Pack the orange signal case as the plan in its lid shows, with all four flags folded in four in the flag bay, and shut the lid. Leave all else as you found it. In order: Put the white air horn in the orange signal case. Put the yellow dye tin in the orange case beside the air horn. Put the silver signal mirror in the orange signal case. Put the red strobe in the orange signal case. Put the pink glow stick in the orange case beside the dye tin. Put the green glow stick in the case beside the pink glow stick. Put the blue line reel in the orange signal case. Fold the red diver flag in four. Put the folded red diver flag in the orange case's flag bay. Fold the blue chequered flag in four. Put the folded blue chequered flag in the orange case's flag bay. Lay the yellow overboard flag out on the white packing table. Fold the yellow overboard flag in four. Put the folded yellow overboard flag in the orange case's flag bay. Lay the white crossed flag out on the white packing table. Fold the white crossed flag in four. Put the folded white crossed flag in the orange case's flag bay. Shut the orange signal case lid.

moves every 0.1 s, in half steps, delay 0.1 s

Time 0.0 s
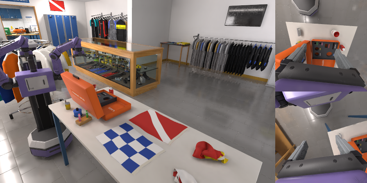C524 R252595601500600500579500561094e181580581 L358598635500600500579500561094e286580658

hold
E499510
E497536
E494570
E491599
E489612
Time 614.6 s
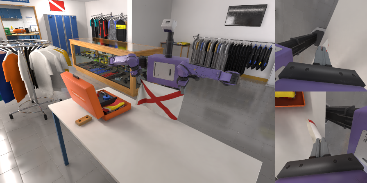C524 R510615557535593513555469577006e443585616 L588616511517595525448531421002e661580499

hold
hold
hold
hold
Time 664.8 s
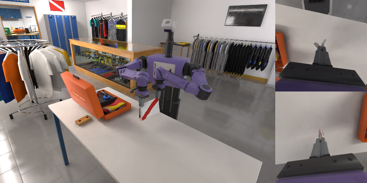C524 R511637497500600500430500572005e468592569 L544636529500600500570500429003e614602489

hold
hold
hold
hold
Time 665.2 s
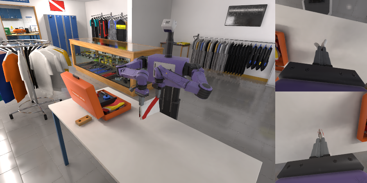C524 R510635497500600500430500572005e468591568 L544634529500600500570500429003e614601488

hold
hold
hold
hold
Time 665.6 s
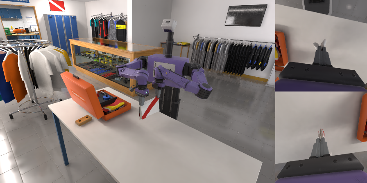C524 R510635497500600500430500572005e468591568 L544634529500600500570500429003e614601488

hold
hold
hold
hold
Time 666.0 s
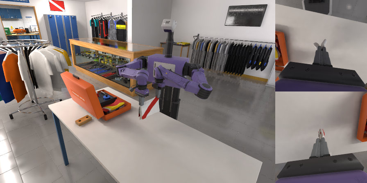C524 R510635497500600500430500572005e468591568 L544634529500600500570500429003e614601488

hold
hold
hold
hold
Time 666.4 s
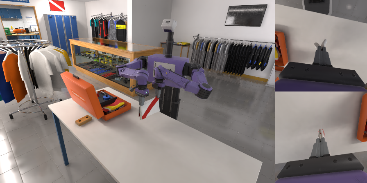C524 R510635497500600500430500572005e468591568 L544634529500600500570500429003e614601488

hold
B500500495
B500500484
B500500469
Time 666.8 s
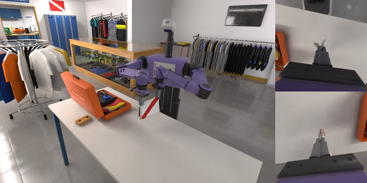C524 R510635497500600500430500572005e468591569 L544634529500600500570500429003e614601488

R497498502 L498502504 B500500455
R495498503 B500500443
R495498503 B500500433
B500500425
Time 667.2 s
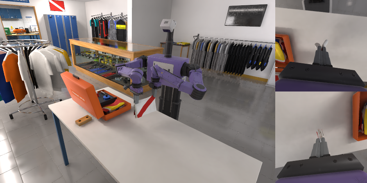C524 R499635505500600500439500579005e465591581 L535634533500600500562500421003e600601485

B500500420
B500500418
R496500501 L499500501 B500500419
B500500423
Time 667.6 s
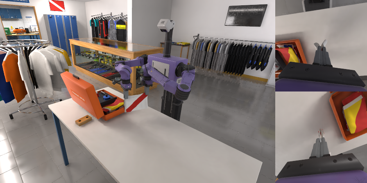C524 R478635524500600500457500590005e462590606 L520635544500600500543500410003e573601483

B500500428
R500498500 B500500436
L503500499 B500500447
R501498498500500500500 B500500460
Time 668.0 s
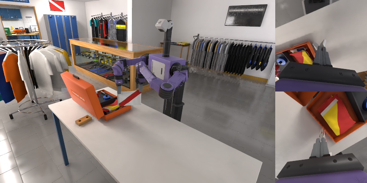C524 R463635547500600500476500597005e464591630 L508634558500600500524500403003e548601486

R502500496 L504500497 B500500474
B500500487
R502500495
hold
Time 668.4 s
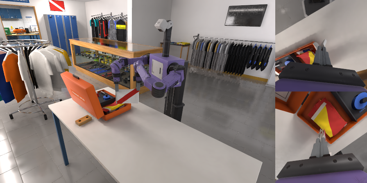C524 R459635556500600500485500599005e466591639 L505634564500600500516500401003e538600489

hold
hold
hold
hold
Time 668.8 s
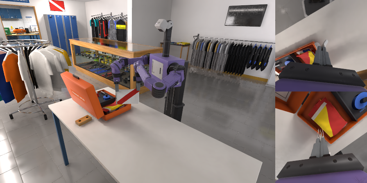C524 R459635556500600500485500599005e467590639 L505634563500600500516500401003e538601489

hold
hold
hold
hold
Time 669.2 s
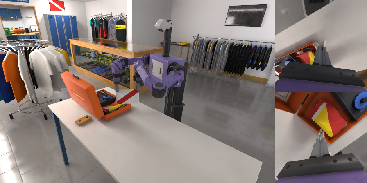C524 R459635556500600500485500599005e466590639 L505634563500600500516500401003e538601489

hold
hold
hold
hold
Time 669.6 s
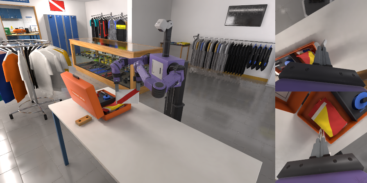C524 R459635556500600500485500599005e466590639 L505634563500600500516500401003e538601489

hold
hold
hold
hold
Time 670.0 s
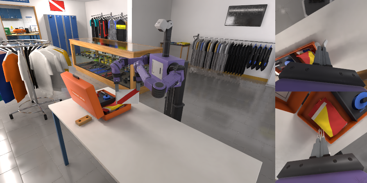C524 R459635556500600500485500599005e466590639 L505634563500600500516500401003e538601489

hold
hold
hold
hold
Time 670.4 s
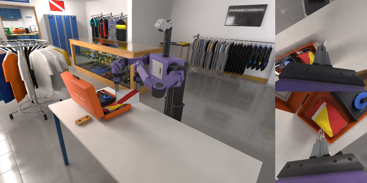C524 R459635556500600500485500599005e466590639 L505634563500600500516500401003e538601489

hold
hold
hold
hold
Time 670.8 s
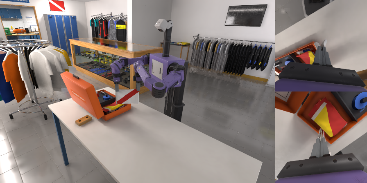C524 R459635556500600500485500599005e466590639 L505634563500600500516500401003e538601489

hold
hold
hold
hold
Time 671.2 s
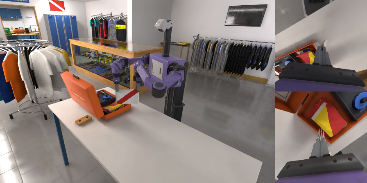C524 R459635556500600500485500599005e466590639 L505634563500600500516500401003e538601489

hold
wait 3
R496500500502498501500 L495500502502498501500
R489500500 L489498506
R478498499505494504500 L475498513505496502500
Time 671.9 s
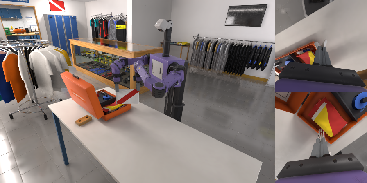C524 R459635556500600500485500599005e466590639 L505634563500600500516500401003e538601489

R466498498506492505500 L463498519507494503500
R454496499509490509500 L450498524510490502500
R445496500511488509500 L441498529512488503500e476520529
R441496500510486511500 L434498530514484504500e474524534
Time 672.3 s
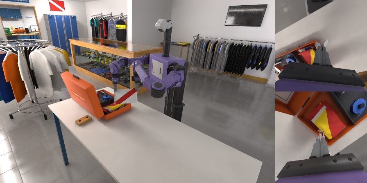C524 R455634556498600503481496598005e467589637 L500634566498600504519504402003e536602491

R441498500510484511500 L433498533513482506500e476530533
R441498500510482511500 L429498536514480508500
R440498502512480512500 L428498538514480508500
R442498503513478510500e513506471 L427498540514478508500
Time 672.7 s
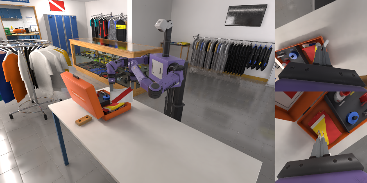C524 R446634556493599509473489596005e468588632 L490634570496599510527511404003e532605496

R444498503512476512500e511504476 L429500541514476508500
R447500505512476512500e510508478 L431500542514476508500
R451500507512478512500 L433500542514476508500
R454500510511478514500 L435498543515478511500e481524542
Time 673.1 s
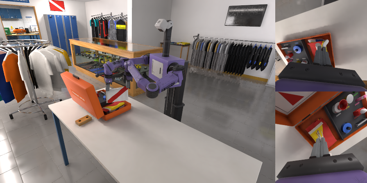C524 R437634556486598514463481591005e470589628 L479634577490598516538518409003e528608502

R458500510511478514500 L439500543515478511500e483526543
R459500513511478516500 L441502544515478511500e486528542
R459500513511478516500 L441502544515476511500e487524540
R461502513511478516500 L441502544514476513500e487520540
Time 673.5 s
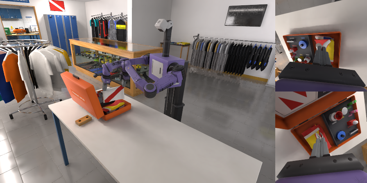C524 R430634558478596518454473585005e471589627 L469634583484596522547527416003e525611509

R462504516511478516500 L444502543514476513500e487518538
R464504517508478517500 L444502543513476515500e488514536
R466504518508478517500 L446504542514476513500e490516537
R466506518509480515500 L449506541512478512500e491514535
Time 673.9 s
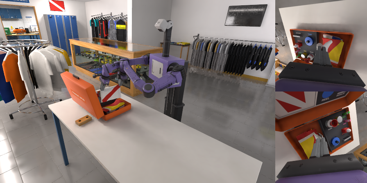C524 R424634560468592521447464577005e470590628 L460634590475593526555536424003e523613515

R468510518510484513500 L454510539512482512500e493516534
R469514521510490511500 L459512534510486513500e496516529
R472516523509494510500 L464516532508492512500e499518526
R475518522508496508500 L471516526506496511500
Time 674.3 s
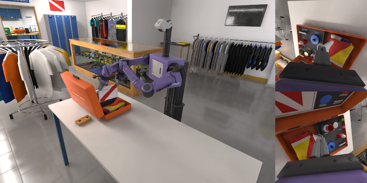C524 R419636563460589522443457570005e469592631 L453636596467590528560543433003e522616520

R478516521508498508500 L476516524507498510500
R482512516 L483512519
R488508512 L490510513505500504500
R493504506 L494506508
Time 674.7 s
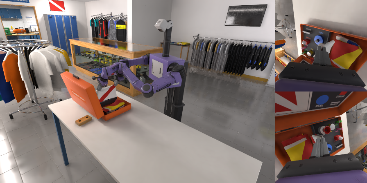C524 R415638567456586525444452567005e469593632 L449638600462587530559548436003e522618523

R497502503502500501500
hold
hold
hold
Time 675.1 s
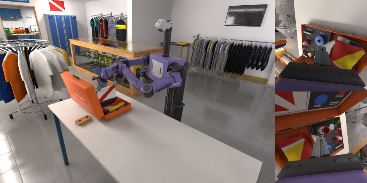C524 R415639568455586526444451567005e469593632 L448639601461587531559550436003e522618524

hold
hold
hold
hold
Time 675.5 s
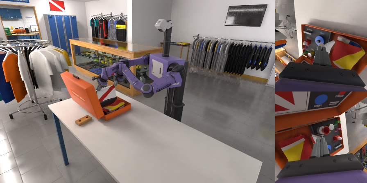C524 R415639568455586526444451567005e469593632 L448639601461587531559550436003e522618524

hold
hold
hold
hold
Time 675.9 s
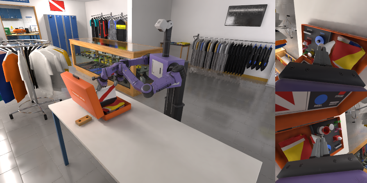C524 R415639568455586526444451567005e469593632 L448639601461587531559550436003e522618524

hold
hold
hold
R500504500 L500502500
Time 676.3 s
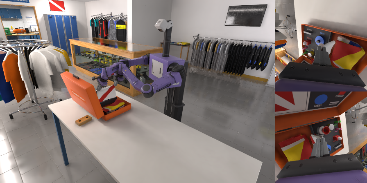C524 R415639568455586526444451567005e469593632 L448639601461587531559550436003e522618524

R497508501 L499506502501500503500
R496518505498500499500 L498512505
R493526506496500498500 L495518506502500505500
R492536508 L493524510502502505500
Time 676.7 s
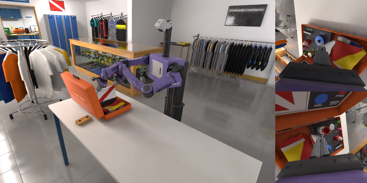C524 R414640568456586526444451567005e469593632 L448640601460586531558550436003e522619524

R491542509496500498500e497504512 L491530509503502508500e511522505
R491546509496498498500 L494532508e513526506
R493546506495498498500 L495534506504500506500
R499544502 L499530502502500505500
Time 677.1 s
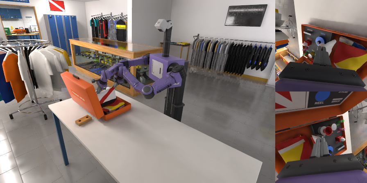C524 R413647569456587524444453568005e468594634 L446645602457584533556553436003e524621524

R504540495 L505530498502500505500
R512532488496500500500 L514524489
R520528480496500500500 L522520481
R527520473496500500500 L529514474498500499500
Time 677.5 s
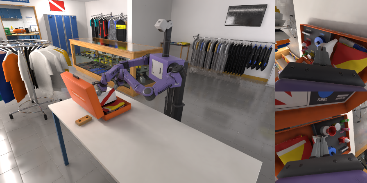C524 R414653569457588522443455569005e468597634 L447649602455583533555555437003e526624523

R534514467496498500500 L534510467499500497500e523512469
R539510462496498500500 L538508464498500495500e525512468
R539510461 L541508461499500493500e527512464
R543514458496500500500 L541510461499500493500e527510464
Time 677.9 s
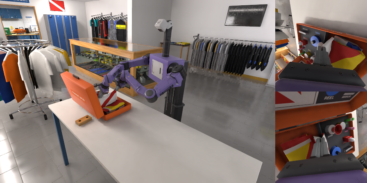C524 R419655564457588520443456569005e469597632 L452651597456584533555554437003e529626518

R543516458497500501500 L542514460497500492500e527508464
R543518458497500503500 L542518460497500492500e527508464
R540520459 L544520460495500491500e526506466
R539524461 L543524462495500491500e528508466
